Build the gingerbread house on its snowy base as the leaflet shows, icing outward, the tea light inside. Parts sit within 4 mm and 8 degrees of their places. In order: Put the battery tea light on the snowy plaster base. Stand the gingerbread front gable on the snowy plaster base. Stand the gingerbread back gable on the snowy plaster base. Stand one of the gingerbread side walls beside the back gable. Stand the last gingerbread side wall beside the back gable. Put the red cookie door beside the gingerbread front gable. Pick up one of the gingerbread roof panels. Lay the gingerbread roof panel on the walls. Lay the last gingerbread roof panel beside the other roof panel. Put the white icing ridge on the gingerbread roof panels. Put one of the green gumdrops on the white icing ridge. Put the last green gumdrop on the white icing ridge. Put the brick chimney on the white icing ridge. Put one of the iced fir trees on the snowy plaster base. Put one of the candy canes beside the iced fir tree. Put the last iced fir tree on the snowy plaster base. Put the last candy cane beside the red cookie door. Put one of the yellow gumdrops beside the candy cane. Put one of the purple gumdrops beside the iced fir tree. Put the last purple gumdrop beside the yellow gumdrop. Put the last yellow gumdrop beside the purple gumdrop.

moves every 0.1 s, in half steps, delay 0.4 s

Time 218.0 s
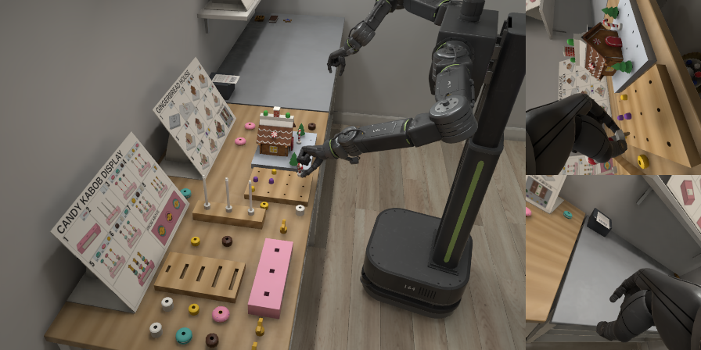C539 R572703678500600500422500563020t513517605i513562606m505536562r492534556l482533550e637638721 L527718532438573470545502411006t513474604i513449605m506462553r491464547l482465543e615646487

L496532637497562516500
L478538620496560514500
L472542584497544510500
L476540546499526504500
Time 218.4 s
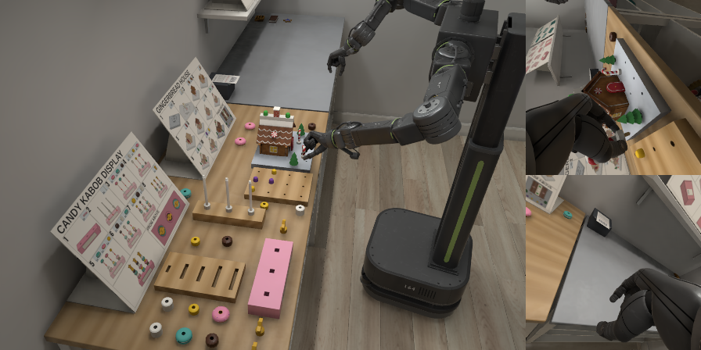C539 R572703678500600500422500563020t513517605i513562606m505536562r492534556l482533550e637638721 L531721558425566492513502401007t513475604i513449605m506462553r491464547l482465543e606648490

L488526519
hold
Lt501492498i501507498l500499500
Lt500495499i500504499m500500501l500500501
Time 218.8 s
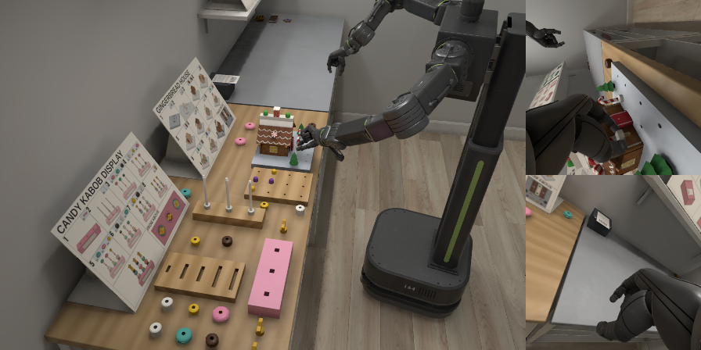C539 R572703679500600500422500563020t513517605i513562606m505536562r492534556l482533550e637638721 L528727578422560515482500402007t513475604i513449605m506462553r491464547l482465543e590651500

Lm500500502r500501501
Lr500501502l501501502
L503502501m500500502
L504506501499500498500
